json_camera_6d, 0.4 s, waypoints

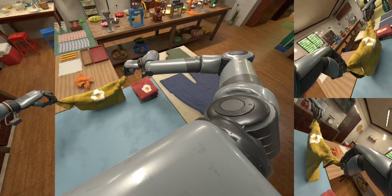R -131 -161 679, -32 43 84, -90 -43 -13, 0, tips 16 50 119, 25 59 125, 6 53 123, -13 51 121. L -540 21 565, 10 25 96, -28 94 -22, 0, tips 16 -45 121, 24 -54 124, 6 -57 124, -13 -51 121. Base. Camera 747, 0 -55 -83
{"right": {"position": [-0.131, -0.161, 0.679], "rotation": [-0.308, 0.796, -0.520, -0.895, -0.428, -0.125], "gripper": 0.000, "thumb": [0.016, 0.050, 0.119], "index": [0.025, 0.059, 0.125], "middle": [0.006, 0.053, 0.123], "ring": [-0.013, 0.051, 0.121]}, "left": {"position": [-0.540, 0.021, 0.565], "rotation": [0.956, 0.244, -0.165, -0.277, 0.936, -0.216], "gripper": 0.000, "thumb": [0.016, -0.045, 0.121], "index": [0.024, -0.054, 0.124], "middle": [0.006, -0.057, 0.124], "ring": [-0.013, -0.051, 0.121]}, "base": [0.000, 0.000, 0.000]}

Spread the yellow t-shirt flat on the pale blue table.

{"right": {"position": [-0.109, -0.103, 0.689], "rotation": [-0.285, 0.800, -0.528, -0.911, -0.397, -0.109], "gripper": 0.000, "thumb": [0.021, 0.069, 0.108], "index": [0.023, 0.040, 0.116], "middle": [0.006, 0.047, 0.120], "ring": [-0.013, 0.051, 0.121]}, "left": {"position": [-0.518, 0.079, 0.574], "rotation": [0.946, 0.266, -0.185, -0.306, 0.921, -0.242], "gripper": 0.000, "thumb": [0.021, -0.068, 0.109], "index": [0.023, -0.037, 0.116], "middle": [0.006, -0.048, 0.120], "ring": [-0.013, -0.051, 0.121]}, "base": [0.000, 0.000, 0.000]}
